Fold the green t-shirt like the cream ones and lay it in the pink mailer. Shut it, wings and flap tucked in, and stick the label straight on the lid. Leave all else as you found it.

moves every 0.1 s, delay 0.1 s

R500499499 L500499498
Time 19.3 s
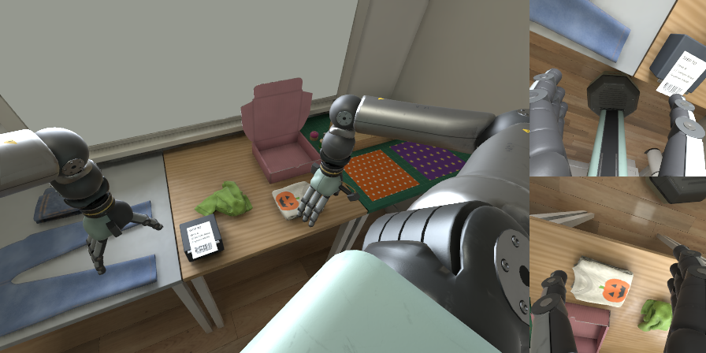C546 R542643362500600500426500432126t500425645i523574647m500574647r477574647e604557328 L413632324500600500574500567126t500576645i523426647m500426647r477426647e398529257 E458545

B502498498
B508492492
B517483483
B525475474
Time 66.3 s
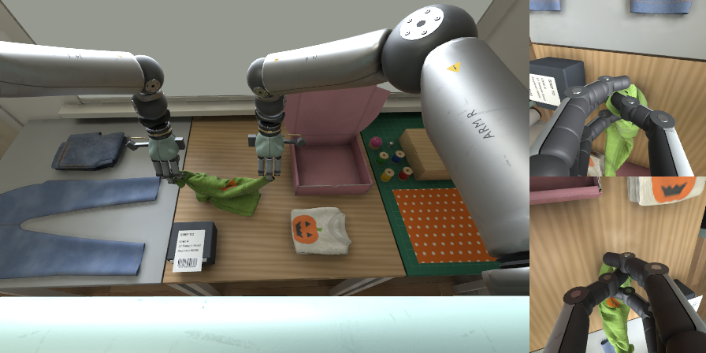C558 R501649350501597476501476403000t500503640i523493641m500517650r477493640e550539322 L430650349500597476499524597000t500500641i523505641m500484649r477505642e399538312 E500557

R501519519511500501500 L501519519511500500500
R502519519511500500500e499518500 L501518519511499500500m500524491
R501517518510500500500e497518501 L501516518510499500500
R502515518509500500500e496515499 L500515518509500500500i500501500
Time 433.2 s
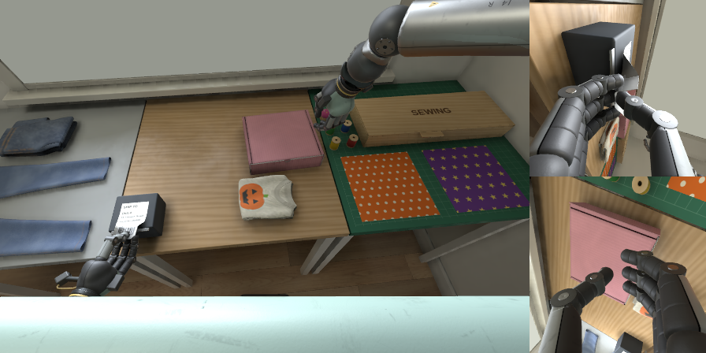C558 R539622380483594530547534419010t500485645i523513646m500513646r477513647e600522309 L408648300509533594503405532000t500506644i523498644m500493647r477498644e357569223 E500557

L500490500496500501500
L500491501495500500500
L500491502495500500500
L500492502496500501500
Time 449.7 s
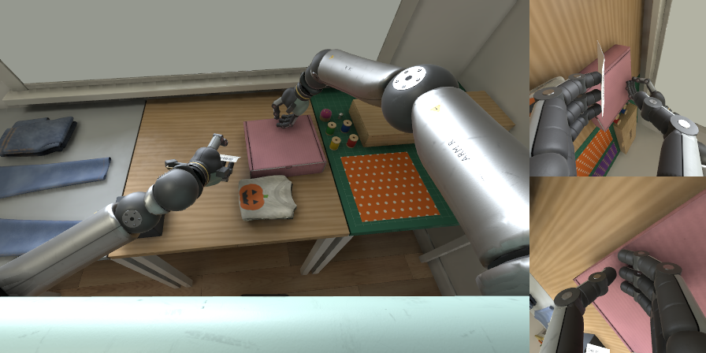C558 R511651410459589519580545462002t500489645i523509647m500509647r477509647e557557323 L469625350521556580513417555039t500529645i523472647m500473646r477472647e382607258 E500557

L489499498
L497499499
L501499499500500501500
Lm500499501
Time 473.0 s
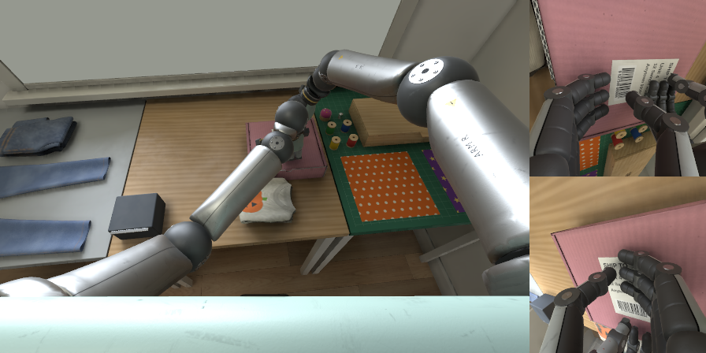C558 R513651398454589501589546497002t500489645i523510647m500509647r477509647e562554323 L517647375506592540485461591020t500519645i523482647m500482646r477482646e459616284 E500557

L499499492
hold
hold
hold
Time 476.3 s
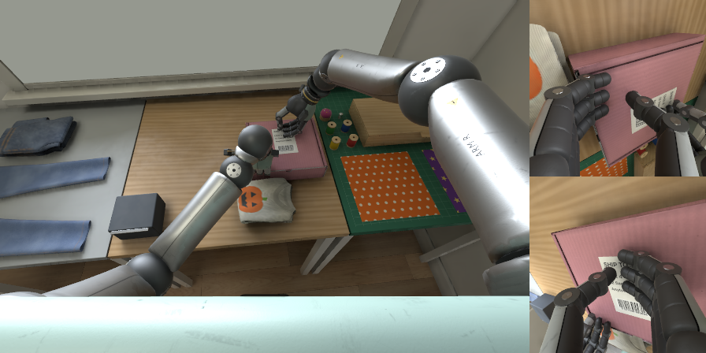C558 R513651398454589501589546497004t500489645i523509647m500511647r477511648e562554323 L495650365505588547508453588019t500519645i523483646m500482646r477482646e439626270 E500557

Rm500501501r500502500 Li500498500
Rr500501500 L500500500m500500501
R503498496501498500500m500501500 L500501500
R507496494501496500500m500501500 L500502499i500498501
R511496493500495500500m500500499r500498499e503502500 L500502499
R514498492500494500500m500498499e503504500 L500502499
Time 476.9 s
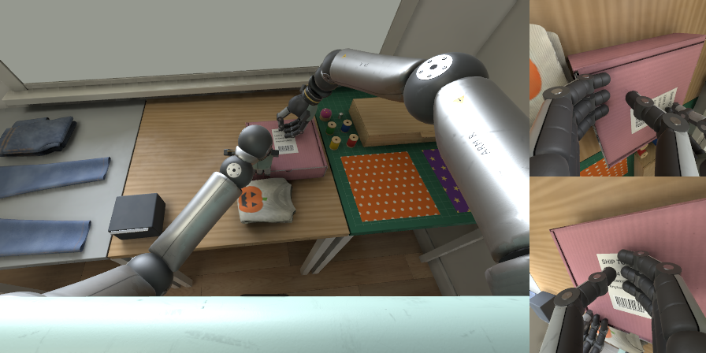C558 R515650396454589500589546500005t500489645i523509647m500512648r477512647e564553323 L495650365505588547508453588018t500519645i523482646m500483647r477482646e439626270 E500557

R511500494500495500500
R506502496500496500500 Lm500498500
R496502497r500499500
R487501497 Lm500497501
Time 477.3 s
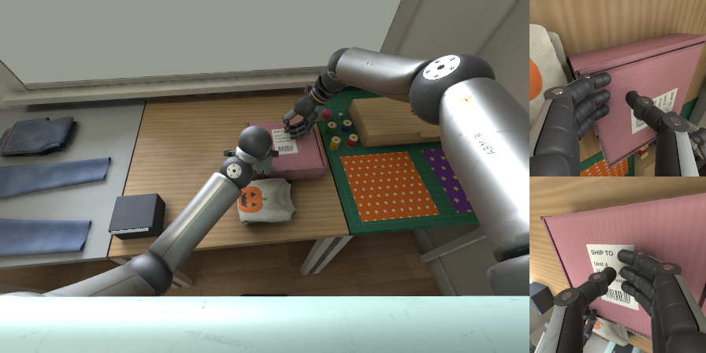C558 R519651395454589497589546507003t500489645i523509647m500510647r477510647e566553323 L495651365504588547508453588018t500519645i523483646m500484646r477483646e439626270 E500557

R482500497 Li500497502
R481499497 Li500496502m500497501
R482498497
R482499497 Lm500496501
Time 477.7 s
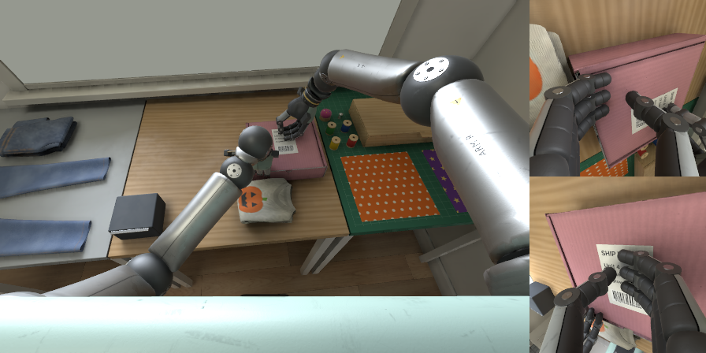C558 R513651394454589496589546507003t500489645i523509647m500510647r477510647e562554323 L495651365504588547508453588018t500519645i523483646m500483646r477483646e439626271 E500557

R482499497
R483499496
R490499492 Li500495501
R499499489 Lm500496501
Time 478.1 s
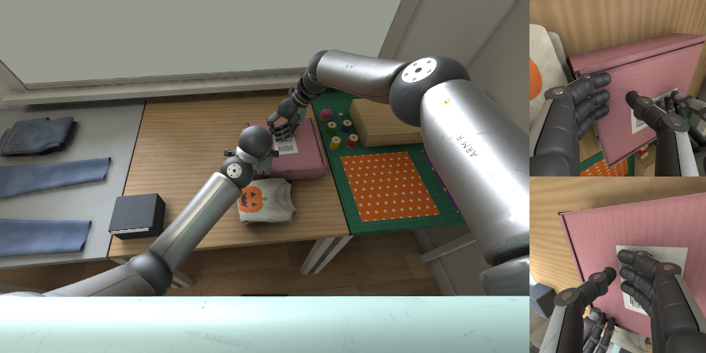C558 R505651393454589497589546507003t500489645i523509647m500510647r477510647e558554323 L495651365504588547508453588018t500519645i523483646m500483646r477482646e439626271 E500557

R510499493
R516499497 Li500495502m500496501
R518499500
R518499501 L500502499500500500500
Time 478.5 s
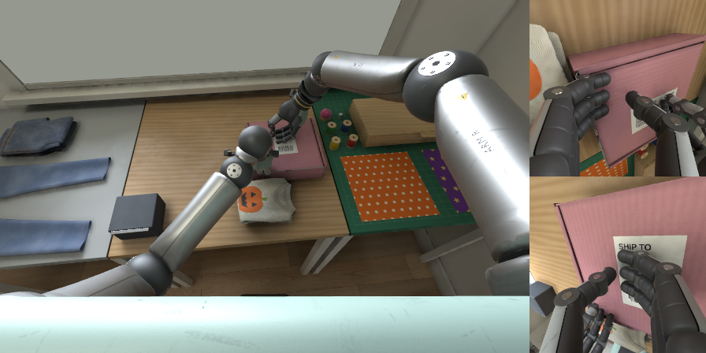C558 R508651390454589497589546507003t500489645i523509647m500510647r477510647e564552323 L495651365504588547508453588019t500519645i523483646m500482646r477482646e439626271 E500557

R518499501 Lm500496501
R518499501
R518499500
R516499500 Li500494502m500495501
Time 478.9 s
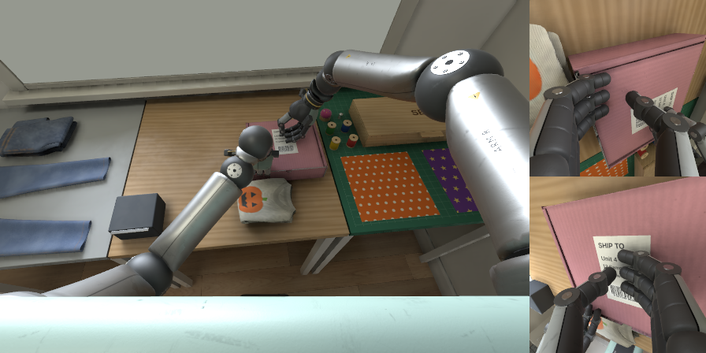C558 R516651391454589497589546507003t500489645i523509647m500510647r477510647e568552323 L495651365504588547508453588019t500519645i523483646m500482646r477482646e439626271 E500557

R510499500
hold
hold
Lm500496502
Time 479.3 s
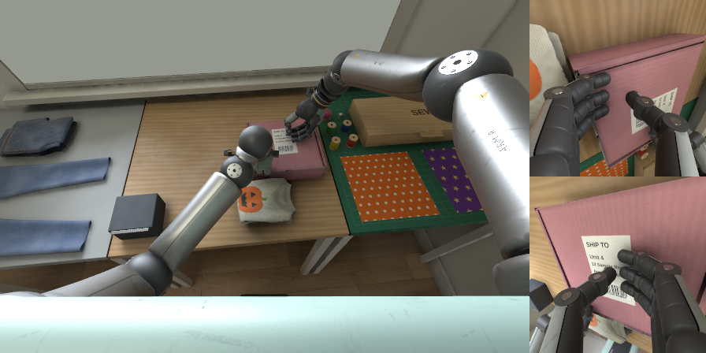C558 R521651392454589497589546507003t500489645i523509647m500510647r477510647e570551322 L495651365504588547508453588019t500519645i523482646m500482646r477482646e439626271 E500557

R500500497
R501500493
R501499488 Li500494502
R501499486
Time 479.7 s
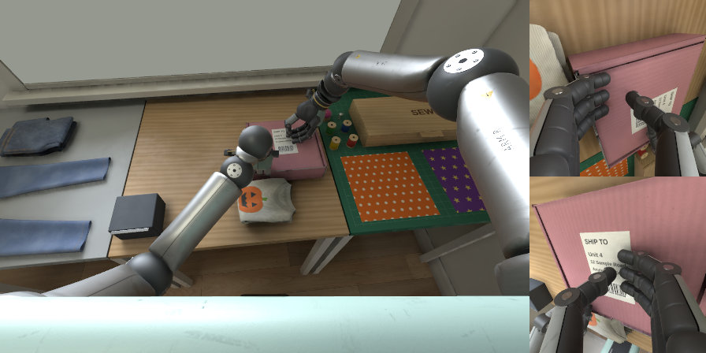C558 R521651390454589497589546507003t500489645i523509647m500510647r477510647e571551322 L495650365504588547508453588019t500519645i523482647m500482647r477482646e439626271 E500557

R501500485
R501500486
R500499487
R493499491
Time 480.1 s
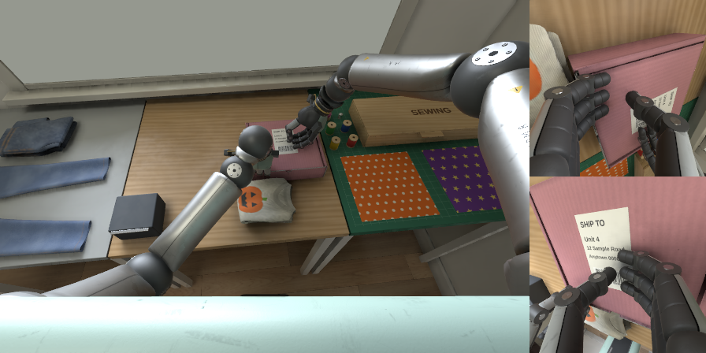C558 R521651384454589497589546507003t500489645i523509647m500510647r477510647e578548321 L495650365504588547509453588019t500519645i523482647m500482647r477482646e439626271 E500557

R485499495 Li500493502
R481500497
R482500497
R482500497
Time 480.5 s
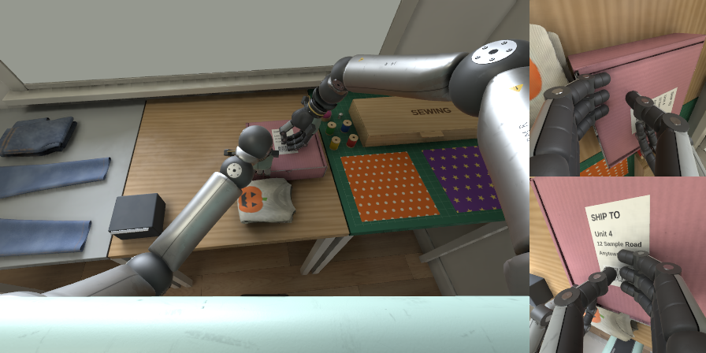C558 R515651382454589497589546507003t500489645i523509647m500510647r477510647e577548321 L495650365504588547509453588019t500519645i523482647m500482647r477482646e439626271 E500557

R482499497
R482499497
R483499497
R490499493
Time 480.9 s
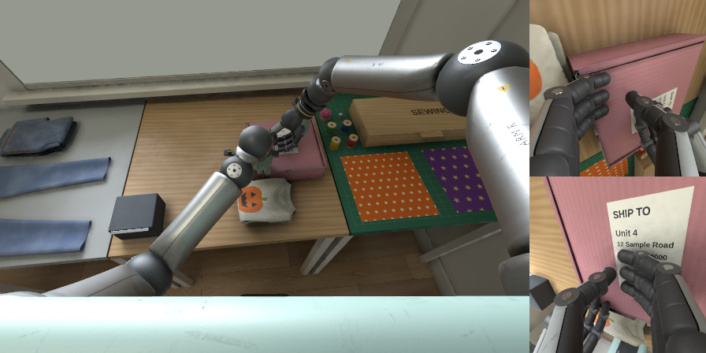C558 R508651381454589497589546507003t500489645i523509647m500510647r477510647e573548322 L495650365504588547509453588019t500519645i523482647m500482647r477482646e439626271 E500557

R498499490
R509499493
R516499498
R518500501
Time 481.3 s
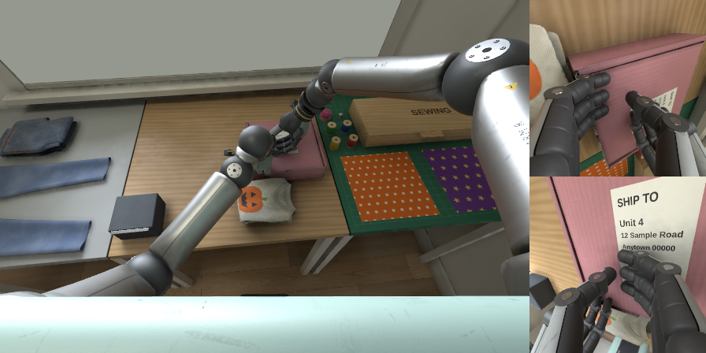C558 R509651379455589497589546507003t500489645i523509647m500510647r477510647e575548322 L495650365504588547509453588019t500519645i523482647m500482647r477482646e439626271 E500557

R517500500
R518500500
R518499501
R518499501
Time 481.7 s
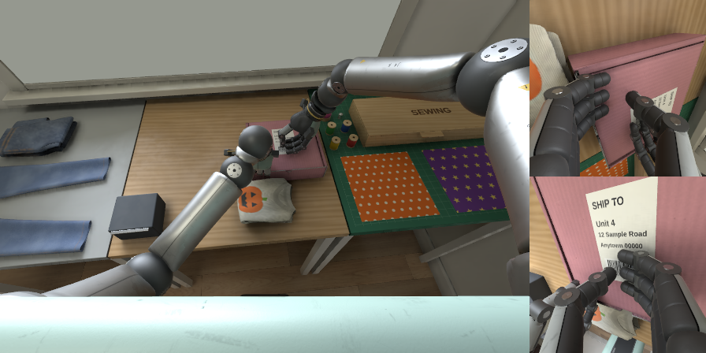C558 R516652380454589497589546507003t500489645i523509647m500510647r477510647e579547321 L495650365504588547509453588019t500519645i523482647m500482647r477482646e439626271 E500557

R516499501
R510499500 Lm500496501
hold
Li500492502
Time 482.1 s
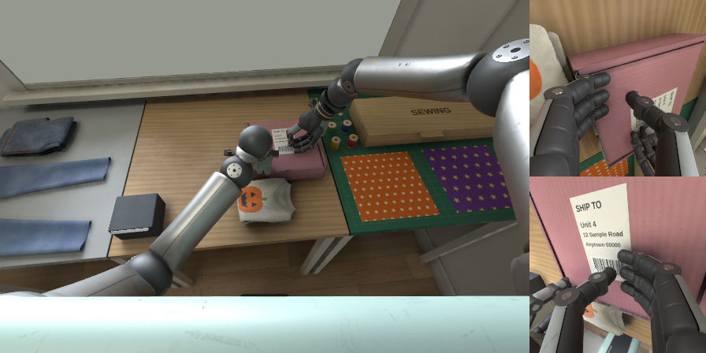C558 R522651380454589497589546507003t500489645i523509647m500510647r477510647e583547320 L495650365504588547509453588019t500519645i523482647m500482647r477482646e439626271 E500557

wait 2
R500500501 L499502500
R499500502 L499502502
R498500503 L498502504
R498499504 L498503505
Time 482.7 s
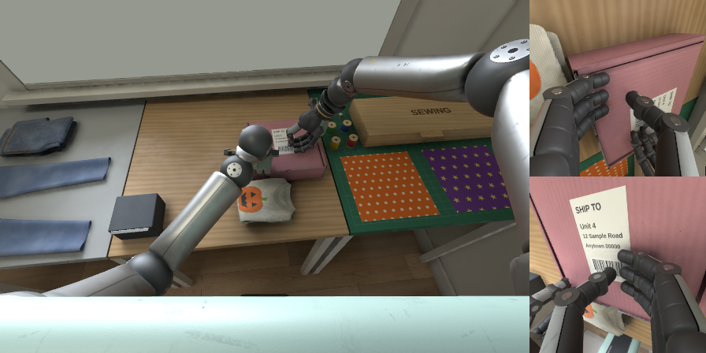C558 R522652381454589497589546507003t500489645i523509647m500510647r477510647e582547320 L495650366504588547509453588021t500519645i523481647m500481647r477482646e439625271 E500557

R498500506 L497503507i500495502m500499501
R497500508 L496504509i500496501
R496500510 L495504511i500497501
R496499512i500501500 L495504513m500499500
